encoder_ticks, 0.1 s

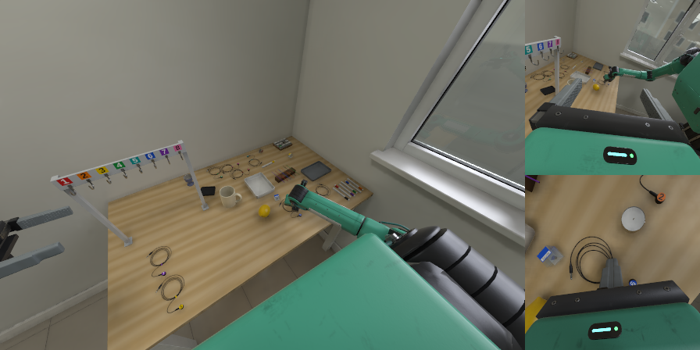R joints 6 44 -23 96 -159 76 70, 528 -462 15, 28 -28 -92, -71 -71 0, 0. L joints 15 57 -3 120 129 -62 137, 473 230 466, 13 -98 -15, -97 -16 18, 110. Torso joints 767. Base. Head -29 44. Camera 124 -39 782, 63 -35 -69, -48 -88 0
2119,2547,1786,3139,238,2907,2842,0,2214,2693,2014,3417,3520,1347,3605,110,767,0,0,2048,1721,2545

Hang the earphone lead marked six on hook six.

2119,2545,1784,3133,237,2902,2841,0,2217,2693,2012,3417,3519,1347,3607,110,766,0,0,2048,1721,2545
